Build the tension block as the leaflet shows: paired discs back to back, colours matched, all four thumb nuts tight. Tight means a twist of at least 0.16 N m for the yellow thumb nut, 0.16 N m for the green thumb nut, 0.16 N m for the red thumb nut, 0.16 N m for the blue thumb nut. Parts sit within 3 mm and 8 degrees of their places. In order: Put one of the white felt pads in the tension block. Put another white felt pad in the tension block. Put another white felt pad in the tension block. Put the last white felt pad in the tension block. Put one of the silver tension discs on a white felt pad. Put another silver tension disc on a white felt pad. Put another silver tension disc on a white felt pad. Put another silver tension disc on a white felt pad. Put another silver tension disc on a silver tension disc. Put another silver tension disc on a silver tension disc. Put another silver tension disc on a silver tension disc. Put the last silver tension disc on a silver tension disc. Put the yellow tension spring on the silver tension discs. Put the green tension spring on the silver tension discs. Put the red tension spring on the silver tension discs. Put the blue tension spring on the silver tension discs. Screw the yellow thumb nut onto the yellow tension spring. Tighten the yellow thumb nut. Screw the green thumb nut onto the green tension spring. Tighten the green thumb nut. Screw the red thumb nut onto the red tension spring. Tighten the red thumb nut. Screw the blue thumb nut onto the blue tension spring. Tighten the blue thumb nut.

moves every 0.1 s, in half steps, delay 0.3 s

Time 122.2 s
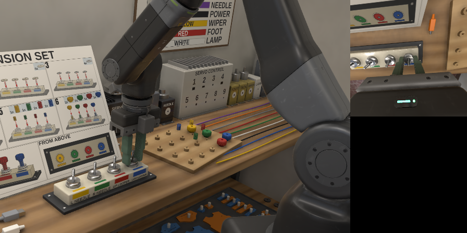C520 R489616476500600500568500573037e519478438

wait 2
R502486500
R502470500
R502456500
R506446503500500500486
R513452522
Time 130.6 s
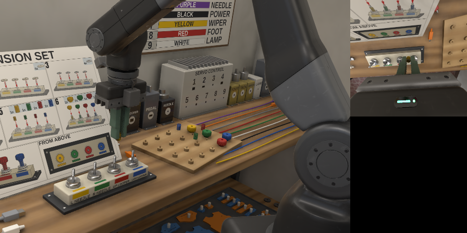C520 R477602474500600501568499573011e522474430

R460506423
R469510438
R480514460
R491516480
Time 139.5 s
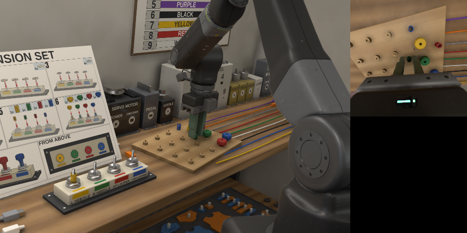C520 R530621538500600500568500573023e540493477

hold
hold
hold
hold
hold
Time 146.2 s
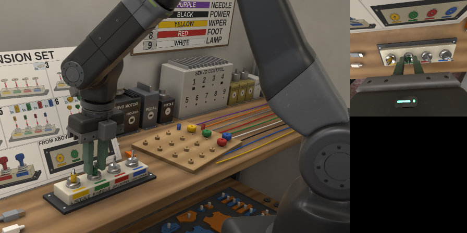C520 R470613457500600500568500573023e513479425

R507452507
R518460525
R531472547
R544484568
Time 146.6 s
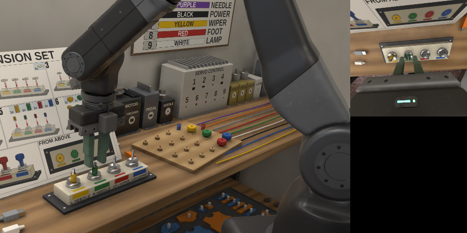C520 R471606457500600500568500573023e518474424

R552492579
R557496584
R557498586
R557500586
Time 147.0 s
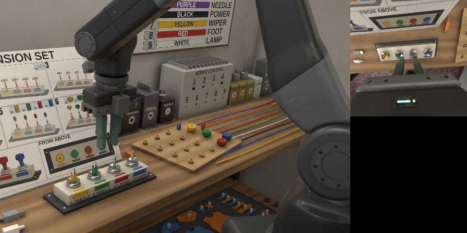C520 R478601469500600500568500573023e524473430

R557500584
R557498584
R557498584
R557498586
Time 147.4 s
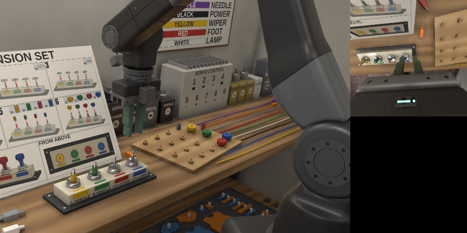C520 R491601488500600500568500573023e529474440

R557498584
R557500584
R557498584
R557498584
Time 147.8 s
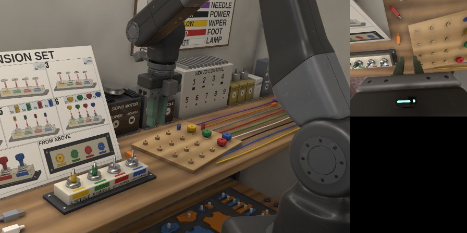C520 R503601507500600500568500573023e534477451

R555498584
R555498584
R557498584
R557502584
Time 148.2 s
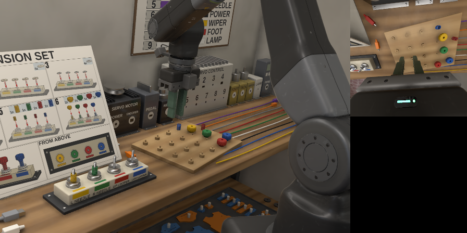C520 R516601526500600500568500573023e538481462

R554506583
R549520575
R541536559
R528550541
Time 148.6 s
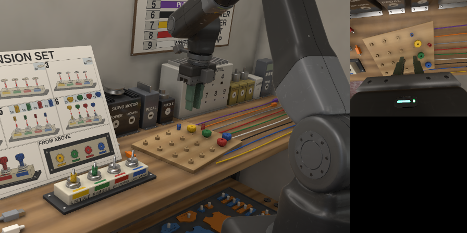C520 R528601545500600500568500573023e544488474

R515554523
R507544509
R502530500
R500514498
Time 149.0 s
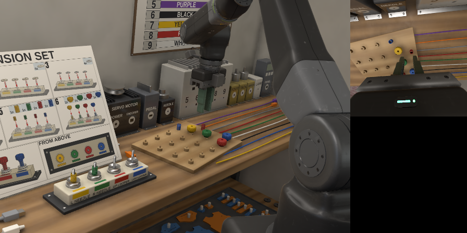C520 R536612557500600500568500573023e545498484

hold
hold
hold
hold
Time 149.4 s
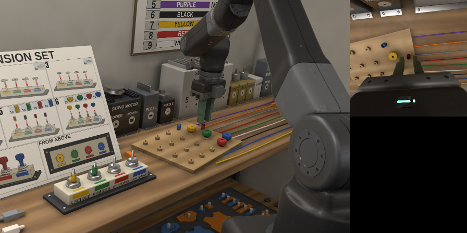C520 R536616558500600500568500573023e545500485

hold
hold
R501498496
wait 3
R500500498
R503502496
R505504497
R502506498
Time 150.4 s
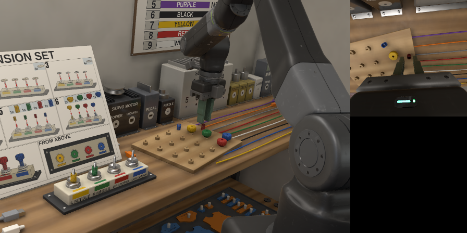C520 R536616558500600500568500573023e545500485

R500510498
R500510498
R500510498
R500510498
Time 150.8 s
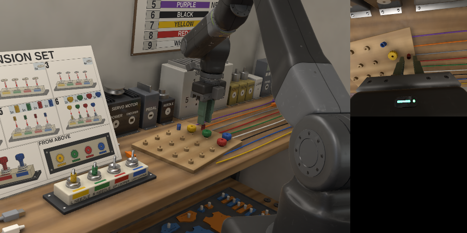C520 R537618557500600500568500573023e545500486

R500510498
R500508498
hold
hold
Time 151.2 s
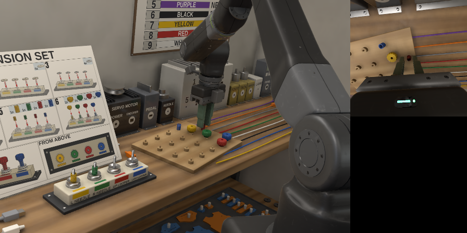C520 R537620557500600500568500573023e544502487

R500496498500500502483
hold
R502498498
hold
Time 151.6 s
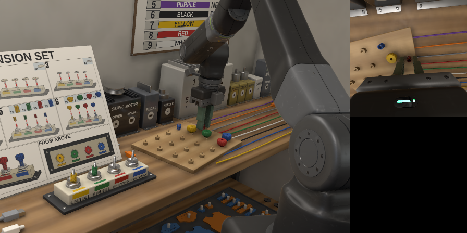C520 R536621557500600500568500573023e544502487

hold
hold
hold
hold
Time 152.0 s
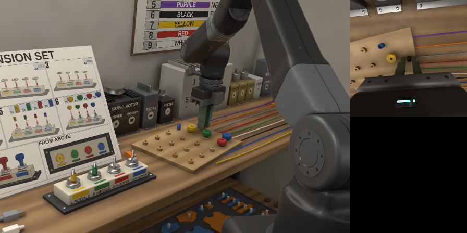C520 R537621557500600500568500573011e545502487

R500486500
R500470498
R497448493
R494432487
R482430471
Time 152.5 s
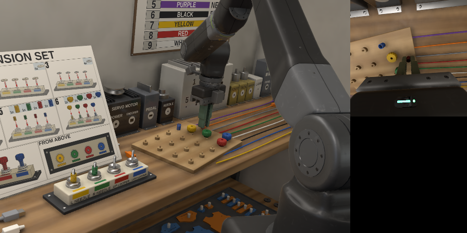C520 R537618557500600500568500573011e545500486

R471442451
R460462433
R452480419
R449492413
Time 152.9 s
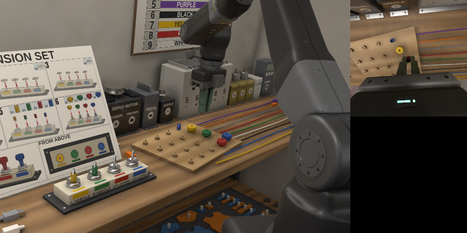C520 R532603549500600500568500573011e545491477

R447496411500500500500
R447498411
R447498413
R447498413
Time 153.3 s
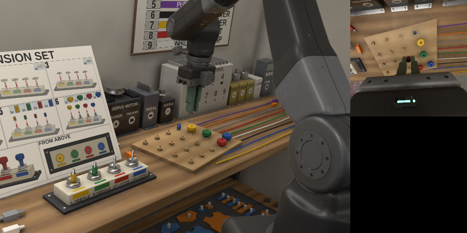C520 R521602533500600500568500573011e540482465

R447500411
R447500411
R449498413
R449498413
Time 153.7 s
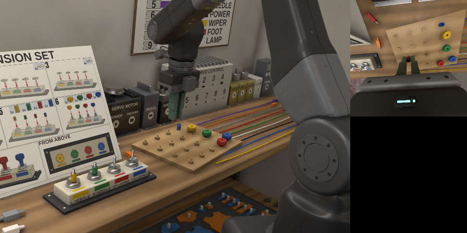C520 R509602513500600501568500573011e535477453

R447500411
R447498411
R449498413
R449500413
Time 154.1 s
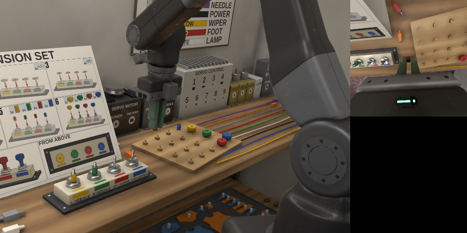C520 R497602494500600501568500573011e531474442

R450500417
R459504429
R469510442
R480516462
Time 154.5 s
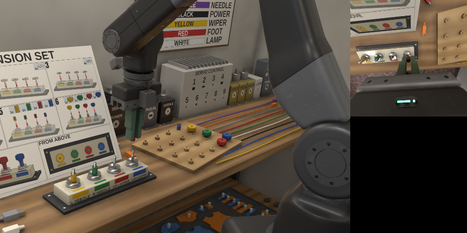C520 R485602475500600501568499573011e526472432

R491516480
R499508494
hold
R502500500
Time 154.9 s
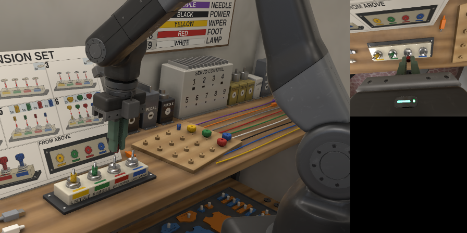C520 R480606466500600500568500573011e522473428

hold
hold
hold
hold
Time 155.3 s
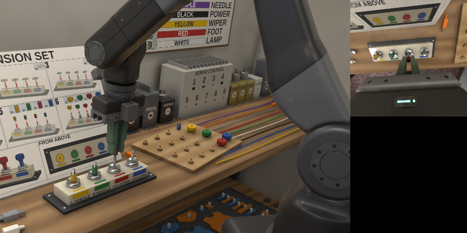C520 R480606466500600500568500573011e522473429

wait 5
R502502500
R502506500
R502508500
R504510501
R504510499
R502510498
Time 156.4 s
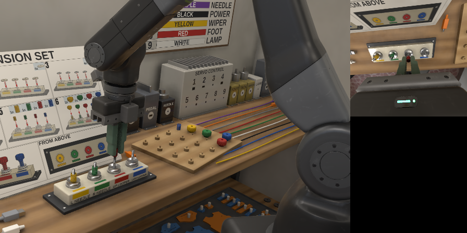C520 R480607466500600500568500573011e521474429

R502510498
R502510500
R502510500
R502510500
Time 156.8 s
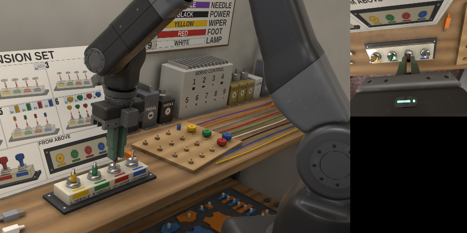C520 R480610466500600500568500573011e520475430

R502510498
R502508498
R500508500500500500512
hold
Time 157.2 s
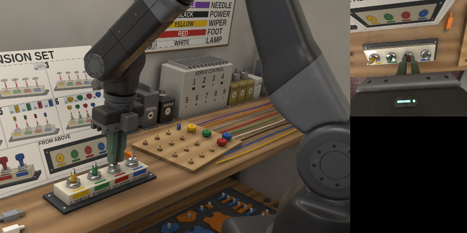C520 R480612466500600500568500573011e518477431

hold
hold
hold
hold
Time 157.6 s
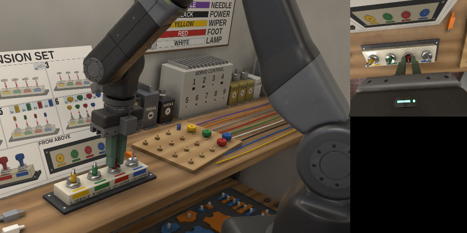C520 R480613467500600500568500573023e517477431

R502486498
R502470500
R504454503
R508450511
R519460535
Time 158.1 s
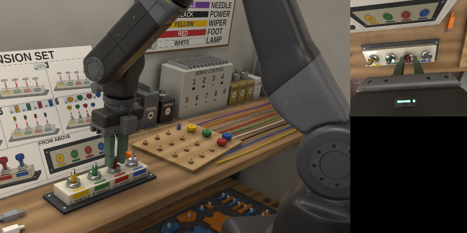C520 R480611466500600500568500573023e519476430

R529474559
R536486581
R542494594
R543498600
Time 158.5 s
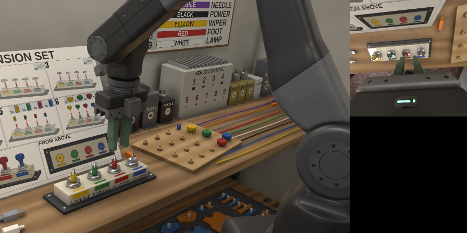C520 R483602472500600500568500573023e526472432

R545498598
R545498598
R545498598
R545500598
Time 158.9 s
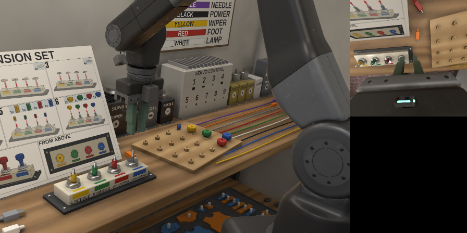C520 R493601495500600500568501573023e529475443

R545498598
R545498598
R543498596
R543500596
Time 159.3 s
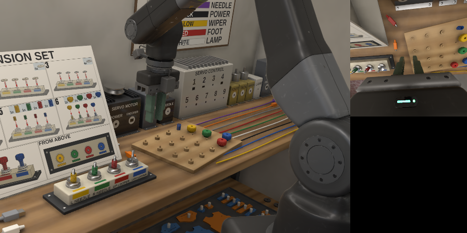C520 R502601518500600499568501573023e532480456

R543504596
R540518589
R534534576
R524550552
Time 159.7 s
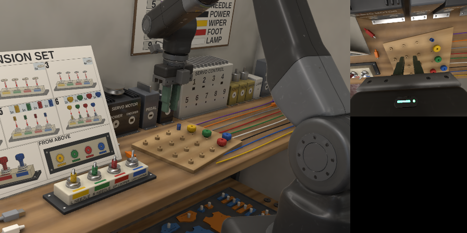C520 R511601537500600499568500573023e535488469

R514556529
R506546511
R504530503
R502514498
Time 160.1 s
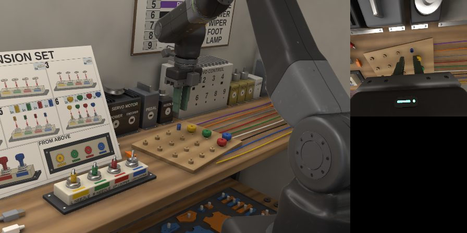C520 R517610552500600499568500573023e536498480

R500504498
hold
hold
hold
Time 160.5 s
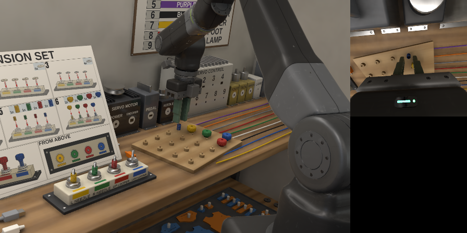C520 R518616553500600500568500573023e535500482

hold
hold
R501498496
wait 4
R502504500
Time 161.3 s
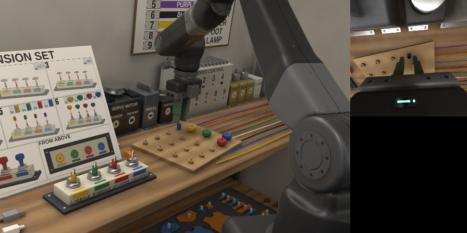C520 R518616552500600500568500573023e535500481

R502508500
R500510498
R500510498
R500510498
R502510498
R502510498
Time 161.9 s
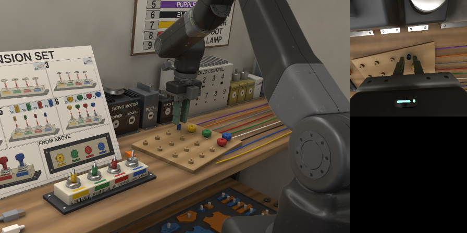C520 R518619552500600500568500573023e535501482

R500506498
R500502498
hold
R502498498500500500483
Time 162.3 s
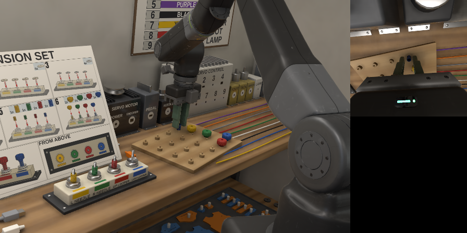C520 R518621552500600500568500573023e534503483

hold
hold
hold
hold
hold
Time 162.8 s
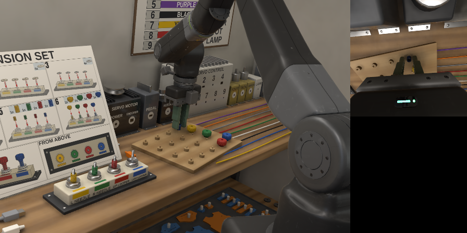C520 R518621552500600500568500573017e534503483

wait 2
R500486498
R500470498
R499450494
R498436488
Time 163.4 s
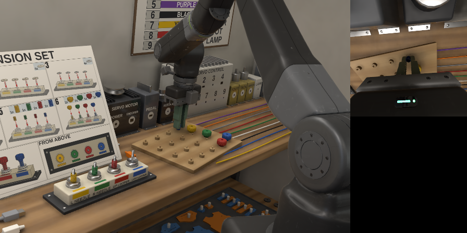C520 R518620552500600500568500573011e534502483

R491432470
R483440453
R477458431
R471476414
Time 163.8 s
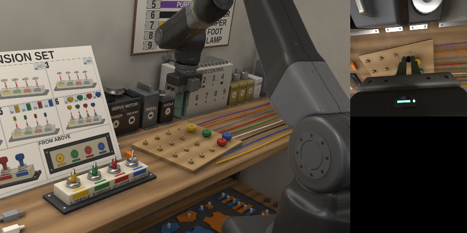C520 R517608549500600500568500573011e536494476

R466490406
R466496406
R466500406
R466500406
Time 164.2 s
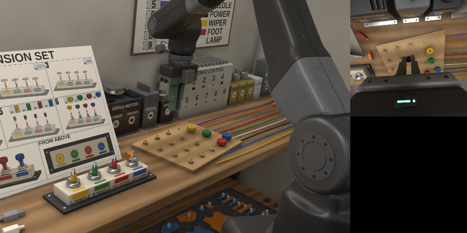C520 R510602532500600500568500573011e535484464

R466498406
R469498404
R469498404
R466498406
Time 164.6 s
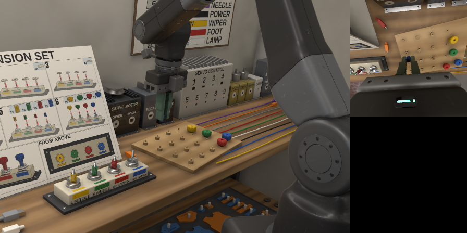C520 R501602509500600500568500573011e532478452

R468500408
R469502412
R474506423
R479508440
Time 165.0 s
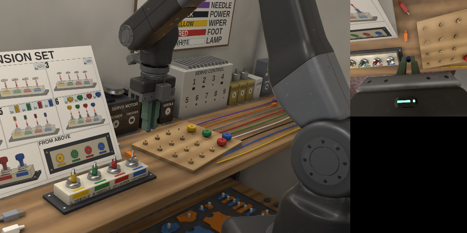C520 R494602490500600500568500573011e530473440

R490512462
R495516481
R499510492
hold
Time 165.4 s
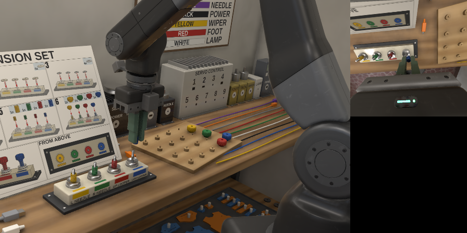C520 R489604477500600500568500573011e527472434

hold
hold
hold
hold
R502500500
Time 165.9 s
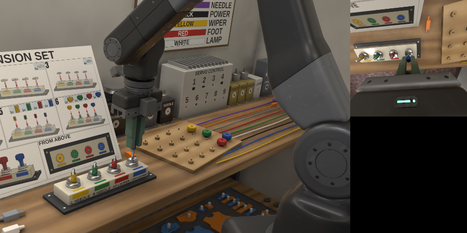C520 R489605476500600500568500573011e526473434

hold
hold
R504498501
hold
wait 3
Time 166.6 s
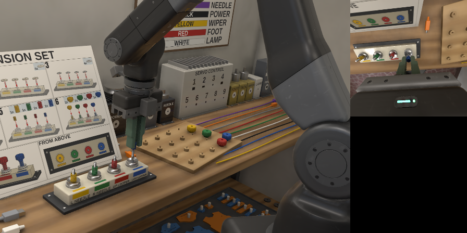C520 R489605476500600500568500573011e526473434

R503500496
R503504496
R502508498
R502510500
R502510500
R502510498
R502510498
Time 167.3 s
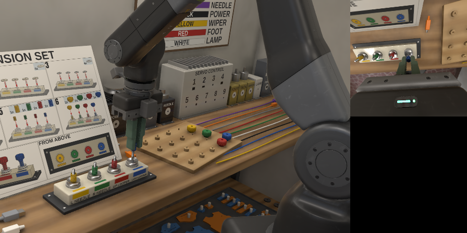C520 R489607476500600500568500573011e525474435

R502510498
R502510498
R502510498
R502510500
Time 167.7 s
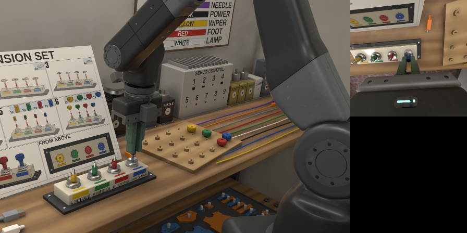C520 R489609476500600500568500573011e523475436

R502510500
R502510500500500500512
R502506498
hold
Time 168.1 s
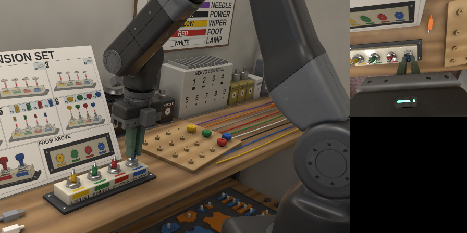C520 R489612476500600500568500573011e522476437

hold
hold
hold
R502486500
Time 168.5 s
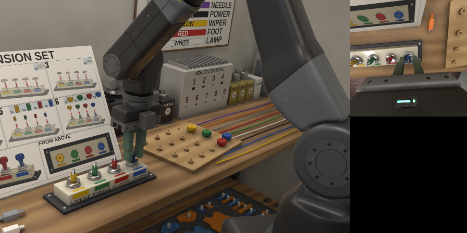C520 R489613476500600500568500573023e521477437

R502472500
R502458500
R505452505500500500514
R514458525
R525472547
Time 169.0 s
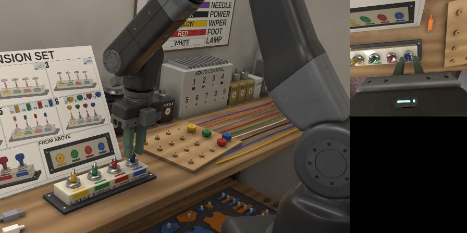C520 R489609476500600500568500573023e525474435

R536484568
R544492582
R547498588
R547498588
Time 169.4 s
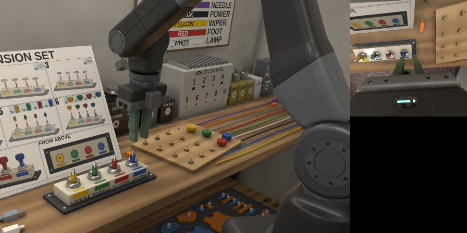C520 R494601486500600500568500573037e530472438

R547498588502500500500
R547498588
R547498588
R547500588
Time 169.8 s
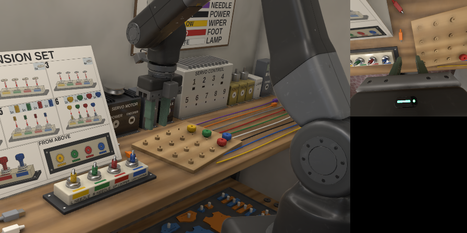C520 R504601506500600500568500573037e534475449

R547500588
R547498588
R545500588
R545508586
